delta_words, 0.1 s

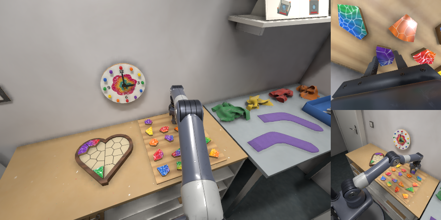R 68 680 738, 0 100 0, -40 0 -91, 46. Base. Camera 710, 0 63 78, 100 0 0

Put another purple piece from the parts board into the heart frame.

R right 1 close 9 B500500500
